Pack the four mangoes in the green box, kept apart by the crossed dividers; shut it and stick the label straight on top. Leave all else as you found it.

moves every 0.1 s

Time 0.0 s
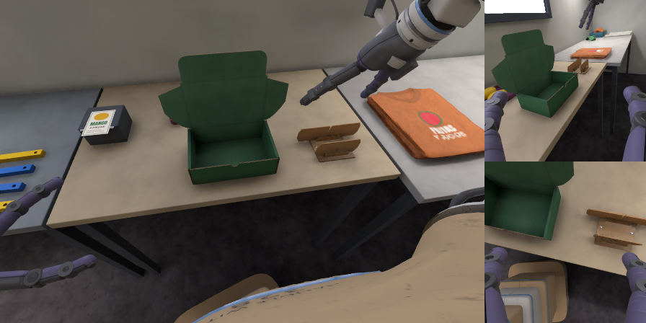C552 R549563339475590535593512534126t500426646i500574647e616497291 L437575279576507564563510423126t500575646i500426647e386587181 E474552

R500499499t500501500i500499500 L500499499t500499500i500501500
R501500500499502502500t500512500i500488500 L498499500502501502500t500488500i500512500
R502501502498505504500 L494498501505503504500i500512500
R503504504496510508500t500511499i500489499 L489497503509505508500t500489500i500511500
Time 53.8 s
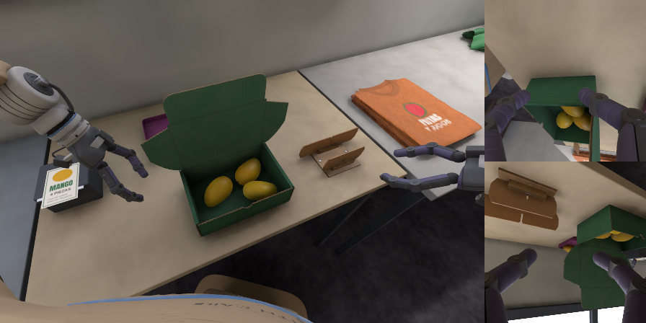C553 R580589313440562551435500424064t500460646i500540647e639518229 L442603315546588493479518596054t500523645i500452647e371534283 E513552

L482498553509494500500
L485499554510495500500e507495511
L488500554510495499500
L492500554510494499500
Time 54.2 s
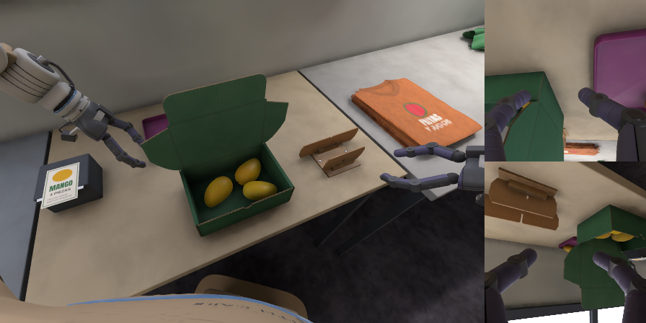C553 R580589313440562551435500424064t500460646i500540647e639518229 L437603338548588508473506596054t500523645i500452647e373533287 E513552

L496502555510494499500
L500503555510494500500
L505505555510494500500
L510506553510494499500
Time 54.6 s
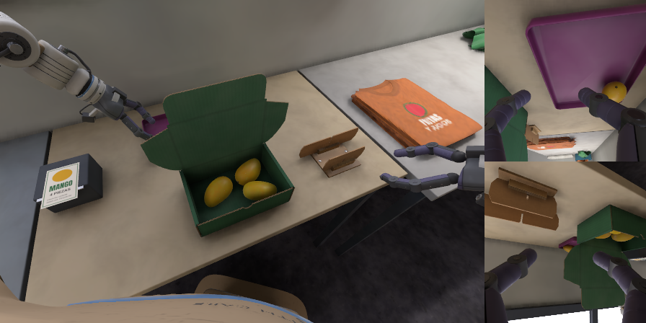C553 R580589313440562551435500424064t500460646i500540647e639518229 L437605362547585523465495593054t500523645i500452647e380534295 E513552

L513507552510494499500
L515507552510494499500e529505525
L517507551511494499500
L517507550510495499500
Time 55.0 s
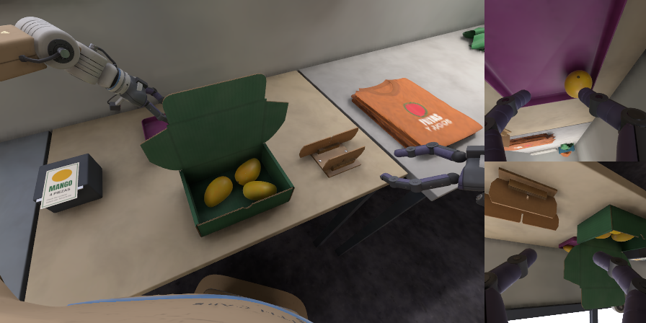C553 R580589313440562551435500424064t500460646i500540647e639518229 L444609384546580537458484589054t500523645i500452647e391536305 E513552

L515507545509495500500
L512505535508496500500
L509503524506497500500
L505501513
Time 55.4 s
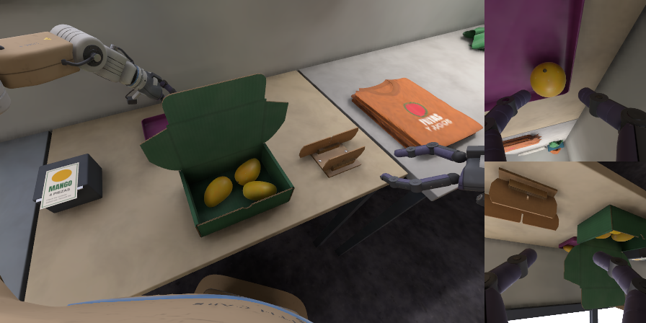C553 R580589313440562551435500424064t500460646i500540647e639518228 L448611397545577545454477586054t500523645i500452647e403540312 E513552

L502499504502499500500
hold
hold
Lt500497501i500490500
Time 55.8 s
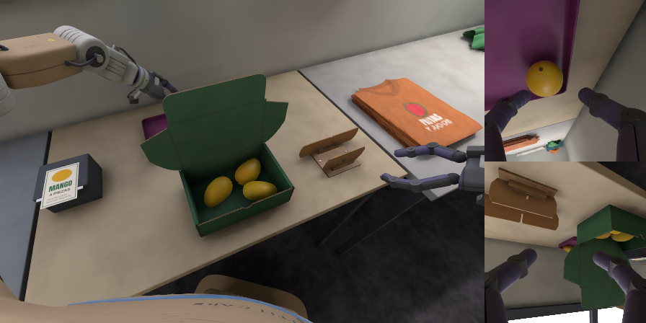C553 R580589313440562551435500424064t500460646i500540647e639518229 L448611398545576547453476585054t500523646i500452647e404541312 E513552

Li500490499
Li500490499
Lt500499500i500492500
hold
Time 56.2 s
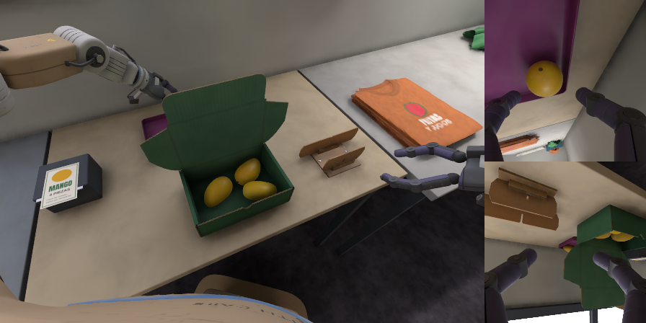C553 R580589313440562551435500424064t500460646i500540647e639518229 L448611398545576547453476585064t500520646i500440647e404541312 E513552

Li500495500
Li500496500
hold
hold
Li500499500
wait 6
L504503500500501500500
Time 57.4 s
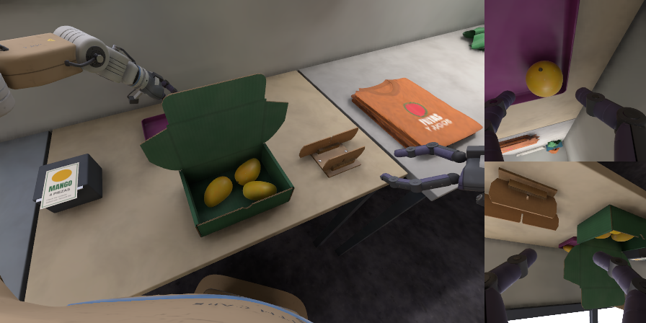C553 R580589313440562551435500424064t500460646i500540647e639518229 L448611398545576547453476585069t500520646i500434647e404541312 E513552

L509509501500503500500
L513514503500504500500
L514515505500504500500
L513515506
